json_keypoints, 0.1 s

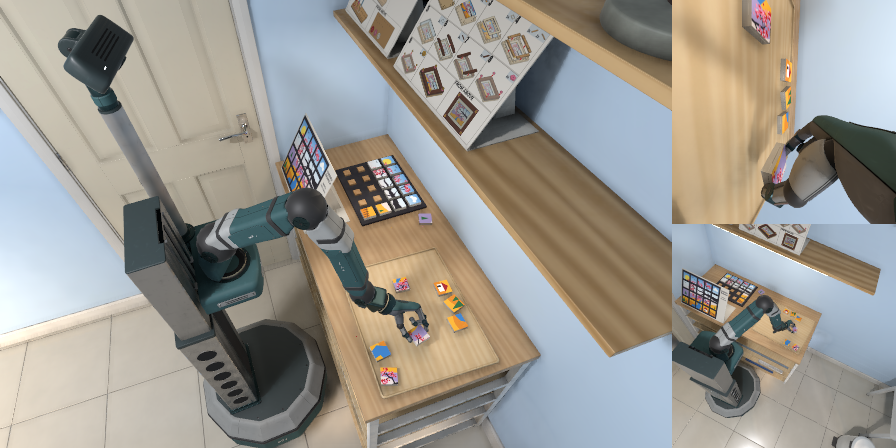R 542 -340 62, 13 -71 -69, 98 18 0, 30, tips 15 16 124, 15 77 125, 7 45 67. Base. Camera 178 -784 1227, 19 62 -76, 93 -35 -6
{"arm": {"points": [525.9, -255.2, 145.0, 517.2, -344.8, 61.9, 566.2, -335.6, 61.8], "thumb": [15.1, 15.8, 124.2], "index": [15.4, 76.7, 125.2], "middle": [6.6, 44.6, 66.5]}, "base": [0.0, 0.0, 0.000]}

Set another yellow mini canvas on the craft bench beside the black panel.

{"arm": {"points": [545.0, -191.4, 144.9, 554.7, -279.1, 61.8, 587.5, -268.6, 61.7], "thumb": [15.2, 21.3, 123.5], "index": [15.1, 71.5, 124.5], "middle": [6.6, 44.6, 66.4]}, "base": [0.1, 0.0, 0.000]}
